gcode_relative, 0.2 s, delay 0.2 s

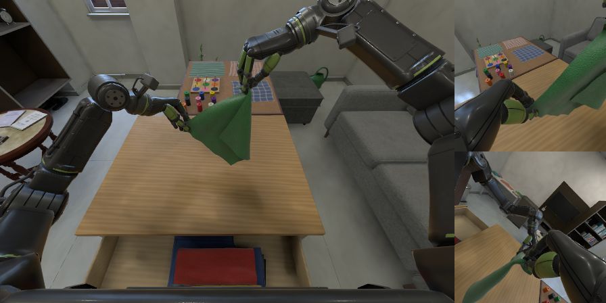R 494 -48 1116, -2 35 -94, -15 92 35, 0, tips 14 43 124, 22 51 126, 4 43 123, -13 47 122, -27 49 109. L 513 133 967, -13 -49 -86, -97 23 2, 0, tips 19 -41 126, 22 -56 127, 8 -51 127, -12 -47 122, -28 -49 109. Base. Head 0 50. Camera 100 1 1333, 64 0 -77, 0 -100 0

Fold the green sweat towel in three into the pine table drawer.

T1 G91 G1 X-2.2 Y-0.3 Z-8.5 A0.8 B0.4 C-1.8 S0.1
T2 G91 G1 X-5.6 Y13.1 Z16.7 A4.6 B-1.4 C1.3 S0.0
